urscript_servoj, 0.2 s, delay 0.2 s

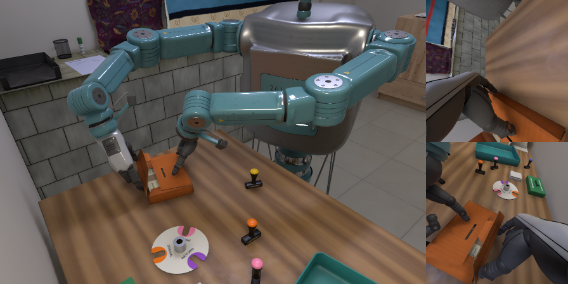R joints 105 35 -106 56 122 -73 -25, 589 -255 863, -46 -6 -88, 62 70 -37, 54, tips 15 -1 124, 16 94 125, 6 44 74. L joints 94 -13 -90 52 111 -65 -105, 492 -194 852, 35 -31 -88, 87 46 18, 54, tips 15 0 124, 15 -94 126, 6 -44 74. Torso joints 214. Base. Camera 1013 247 1339, -72 -45 -53, -51 86 -3
servoj([1.8336, 0.6188, -1.8534, 0.9831, 2.1245, -1.2710, -0.4417]) # right
rq_move(111) # right
set_thumb([0.015, -0.001, 0.124]) # right
set_index([0.016, 0.094, 0.125]) # right
set_middle([0.006, 0.044, 0.074]) # right
servoj([1.6371, -0.2288, -1.5654, 0.9162, 1.9372, -1.1290, -1.8275]) # left
rq_move(112) # left
set_thumb([0.015, 0.000, 0.124]) # left
set_index([0.015, -0.094, 0.126]) # left
set_middle([0.006, -0.044, 0.074]) # left
set_torso([0.214])
set_base([0.000, 0.000, 0.0000])

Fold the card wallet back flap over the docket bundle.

servoj([1.9141, 0.7527, -1.9576, 1.3215, 2.0132, -0.9446, 0.1123]) # right
set_thumb([0.016, 0.000, 0.124]) # right
set_middle([0.006, 0.044, 0.075]) # right
servoj([1.6179, -0.2392, -1.5596, 0.8767, 1.9491, -1.1390, -1.8572]) # left
rq_move(153) # left
set_thumb([0.022, -0.008, 0.125]) # left
set_index([0.014, -0.092, 0.126]) # left
set_base([0.000, 0.000, 0.0003])
